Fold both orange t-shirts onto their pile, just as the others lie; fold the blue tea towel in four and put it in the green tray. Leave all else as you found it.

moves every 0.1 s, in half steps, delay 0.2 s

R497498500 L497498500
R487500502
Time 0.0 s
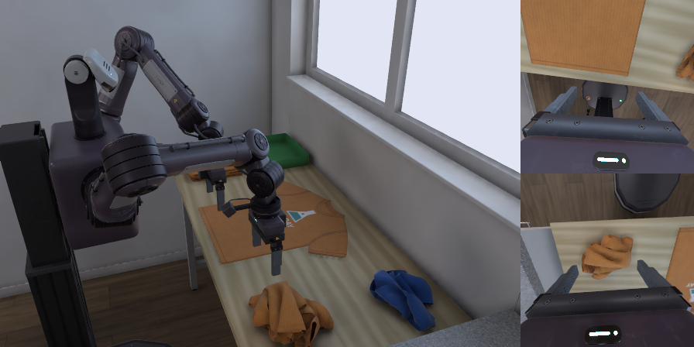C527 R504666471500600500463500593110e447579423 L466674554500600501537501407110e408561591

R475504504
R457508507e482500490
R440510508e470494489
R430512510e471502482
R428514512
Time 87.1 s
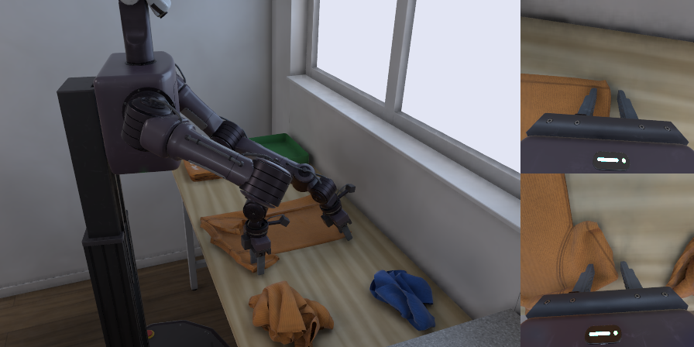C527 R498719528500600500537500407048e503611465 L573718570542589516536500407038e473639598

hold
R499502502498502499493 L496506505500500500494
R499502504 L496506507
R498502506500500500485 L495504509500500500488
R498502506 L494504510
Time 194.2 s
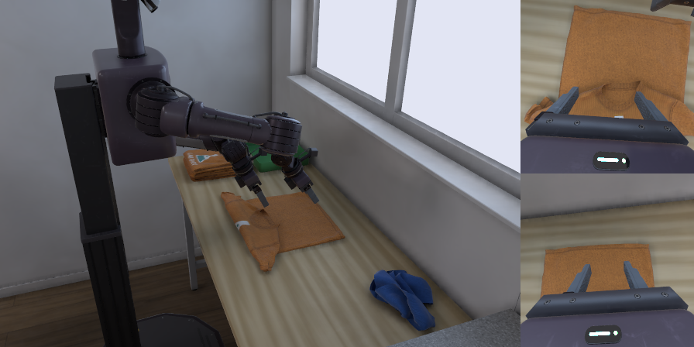C527 R545692591549585520533503406060e513600507 L501699601539591516533502406105e407653643

R507524525 L505512491498496499500
R514536536498496499500 L510518485498494499500
R515544543498496499500 L512522484498492499505
R513546543498496499500 L513526482496492499500
R511542536498496499500 L512526484496492499500
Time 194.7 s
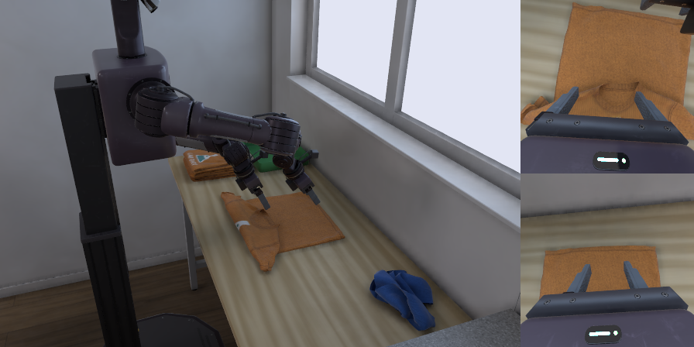C527 R548698597549585520535502407060e511605516 L503702599539591517537501407105e411652644

R509540529498496499500 L509526487497494497500
R507538522498498499500 L506528490497496497500
R505536518 L507528492498496499500
R504532514 L505528491
R502524510 L504522493
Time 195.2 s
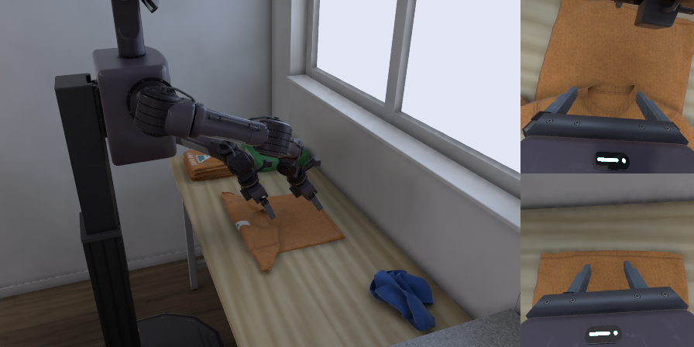C527 R551710606549585520538500407060e507612528 L506710595539591516543498410110e417651644

R500516503 L501516496498500499500
R500508500
L498502499500500500500
hold
hold
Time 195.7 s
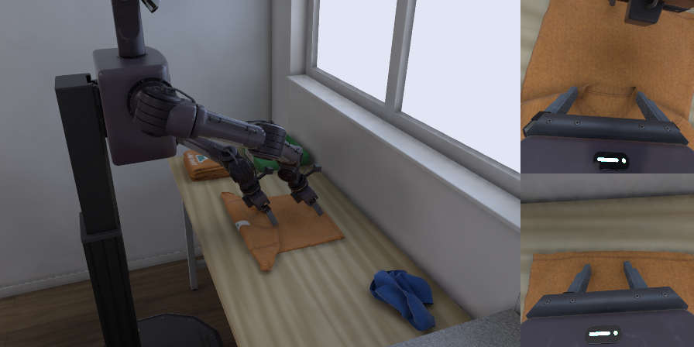C527 R552716608549585520538500407060e505614531 L507714594540590516543497410110e418651644

hold
hold
R498504499 L491506498
R498508499 L486514495
R497508500 L490512496
R500502500 L498506499
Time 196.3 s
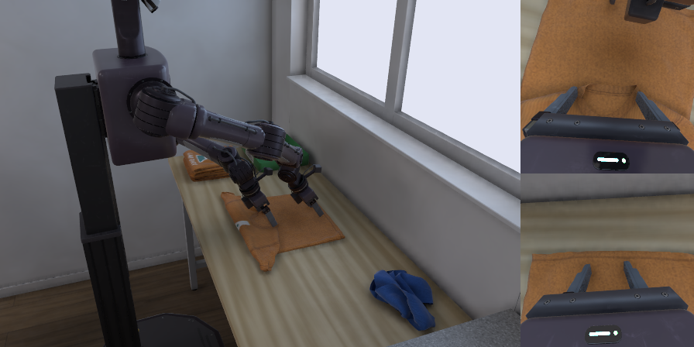C527 R552717608549585520538500407060e504615531 L506716594539591516543497410110e418651644

R501502498 L500504500
L500502500
R498502499 L500502500
R500500500 L500502500
R501502498
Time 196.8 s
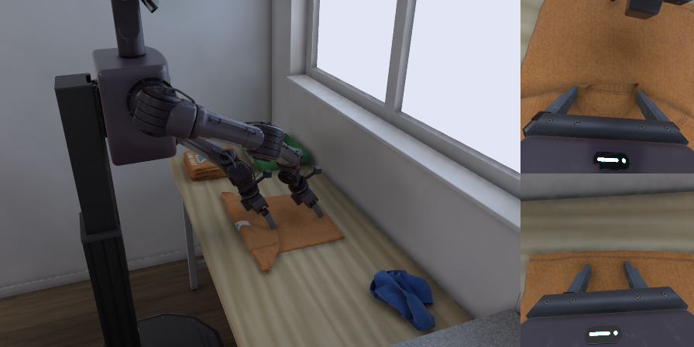C527 R553718608549585520538500407060e503616532 L506717594539591516543497410110e419650644

R501502498 L498502499
R500502500 L493504496499500502500
R502502501 L486504495497500503500
R503502503 L475506492498500506500
R503502503 L470508489498502506500
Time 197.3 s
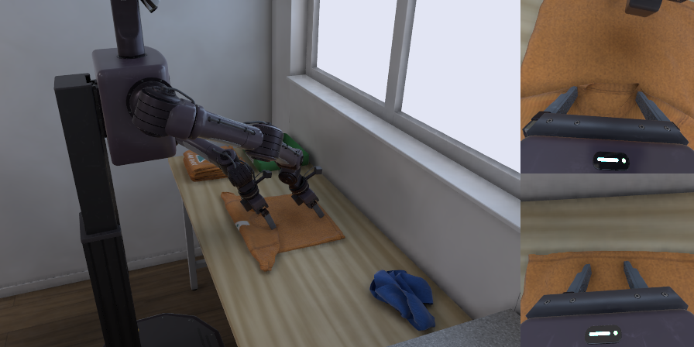C527 R553718608549585520538500407060e503616533 L505717594539591516544498410110e419650644

R502500501 L467510487496502507500
R503500503 L465514488496500507500
R505500504 L462514485496500507500
R503498503 L459516486495500509500
R503498503 L458516487495500509500
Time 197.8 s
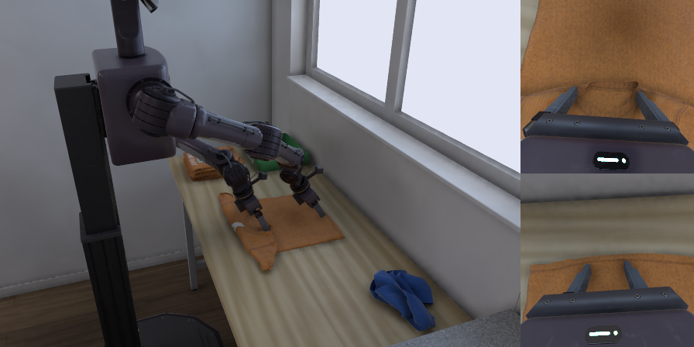C527 R554718610549585520538500407060e502616535 L498718591534593515542499409109e414653642

R505498504 L457518486495500509500
R503498505 L457518486495500509500
R505498504 L457518486494502510500
R503498503 L457518486495502509500
R503498503 L457516486495500509500
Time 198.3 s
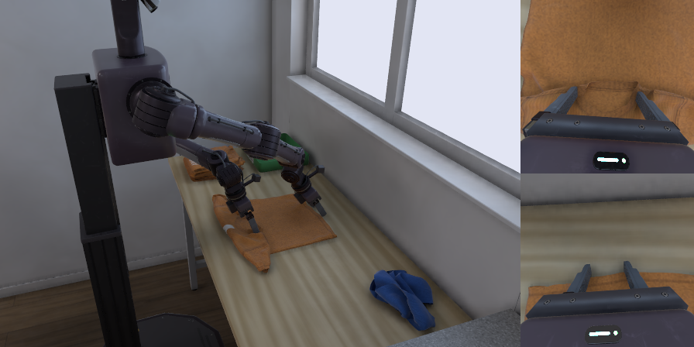C527 R556718611549585520538500407060e501617537 L489718588528595512541500409109e407655640

R503498503 L457516486495500509500
R502498504 L457516486495502509500
R505498504 L457516486495502509500
R503498503 L457514486495502509500
R503498503 L458514487495500509500
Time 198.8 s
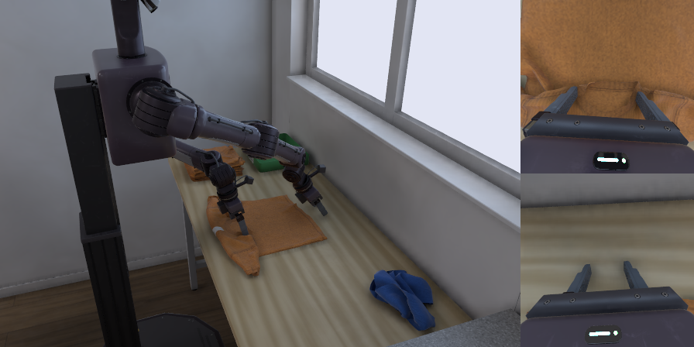C527 R557718612549585520538500407060e500617538 L481718585522597509540500409110e402656637

R505500504 L458514487496500510500
R505500504 L457512486496502510500
R505500504 L458512487495502509500
R503500503 L458510487495502509500
R502498501 L458510487496502510500
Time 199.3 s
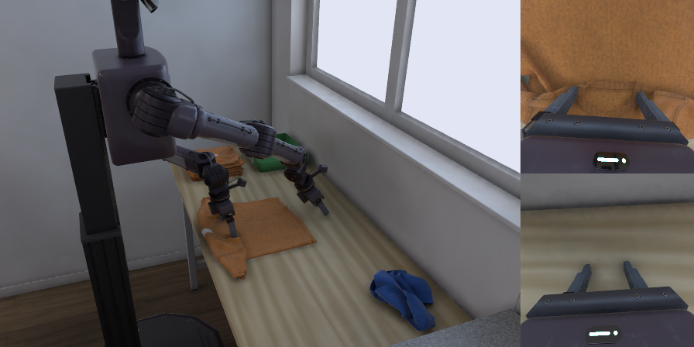C527 R559719614549585520538500407060e498618542 L471718581515599506539500408110e393657633

R504498501 L461510487498502509500
R503498503 L462508485496500507500
R502498501 L467508489496500507500
L475506492
L484506494
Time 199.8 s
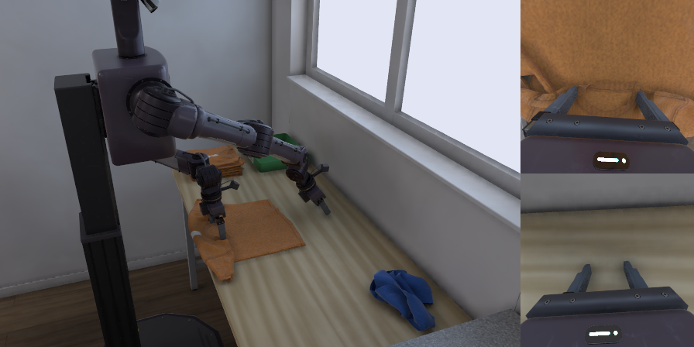C527 R560719615549585520538500407060e497618544 L462719578508600503538500408110e387658629

R498498499
L494506498499500502500
hold
hold
L496506499
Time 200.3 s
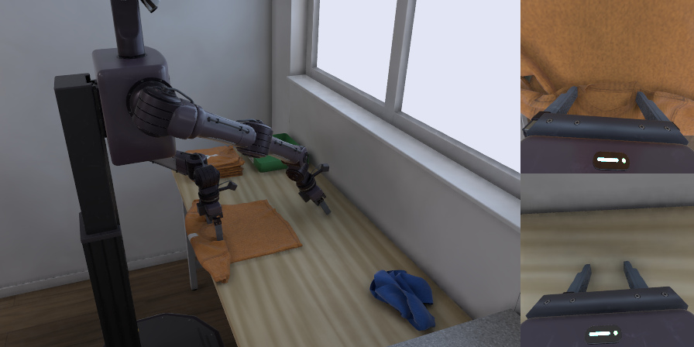C527 R560719615549585520538500407060e496618544 L461719577507600503538500408110e386658628

hold
R497486497
R494472495 L493506499
R491462489 L490506496
R486458482499500502493 L488506495
R480458469498500506500 L487506497
R474462451496500510487 L486506495
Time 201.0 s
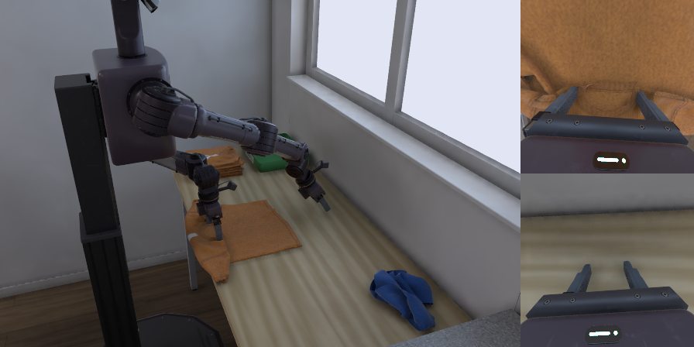C527 R559714614549585520538500407060e501615540 L460719577507600502538500408110e385657629

R470466431495500512500 L484506494
R464470417495500512485 L485506492
R459476411495500512500 L486506495
R456482408495500512496 L486506495
R456488414494500513500 L484506494
